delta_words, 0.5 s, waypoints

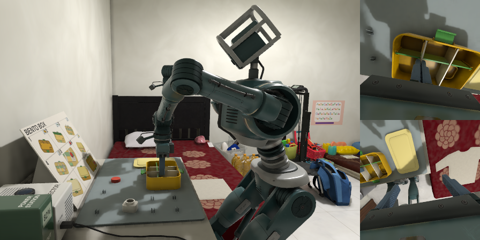R -53 183 1305, 0 100 0, -12 0 99, 110. L -66 366 990, -1 100 0, -13 0 99, 2. Base. Camera 422, 0 16 99, 100 -1 0

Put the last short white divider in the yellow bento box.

R right 0 L down 12 tipaway 1 open 16 B500500500
